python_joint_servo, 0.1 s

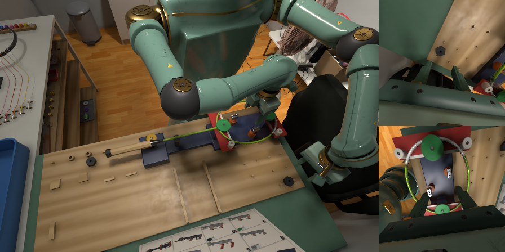R joints 105 5 -95 106 -118 100 -20, 377 48 173, 1 1 -100, 100 0 1, 68. L joints 108 11 -118 57 137 -87 -14, 623 118 132, -1 1 -100, -99 -17 1, 49. Torso joints 269. Base. Camera 631 -325 733, -45 21 -87, 37 93 3
right.servo_j([1.839, 0.089, -1.666, 1.852, -2.067, 1.754, -0.356])
right.gripper.move(0.068)
left.servo_j([1.893, 0.193, -2.065, 0.996, 2.394, -1.523, -0.246])
left.gripper.move(0.049)
torso.move(0.269)
base.move(0.000, 0.000, 0.000)

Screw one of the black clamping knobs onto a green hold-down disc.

right.servo_j([1.863, 0.302, -1.670, 2.035, -2.056, 1.762, -0.329])
left.servo_j([1.779, 0.129, -2.068, 0.862, 2.343, -1.456, -0.214])
